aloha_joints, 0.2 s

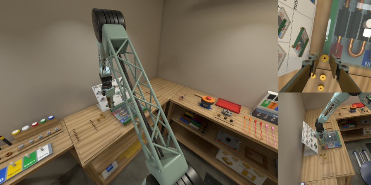R joints 14 43 100 0 37 74, 804 -199 91, 0 0 -100, -100 -3 0, 37. Torso joints 158. Base. Camera 43 147 759, 60 -60 -53, -71 -71 0
[0.251, 0.758, 1.737, 0.001, 0.645, 1.288, 0.21, 0.158, 0.000, 0.000, 0.000]

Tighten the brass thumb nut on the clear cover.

[0.252, 0.758, 1.737, 0.002, 0.645, 0.929, 0.21, 0.158, 0.000, 0.000, 0.000]
